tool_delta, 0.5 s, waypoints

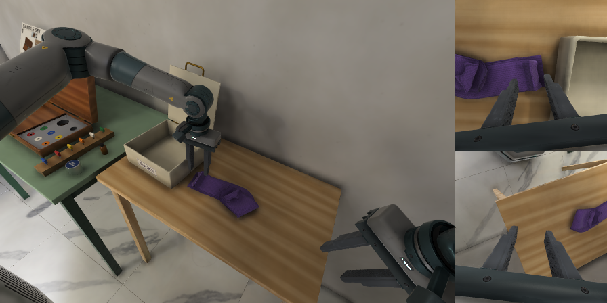R 251 423 170, -18 94 29, -54 -34 77, 49. L -57 548 514, 0 100 0, -93 0 38, 47. Base. Camera 1405, 5 67 74, 100 -8 0

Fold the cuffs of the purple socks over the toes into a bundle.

R500500500500500500500 L500499564506500500500 B500500500
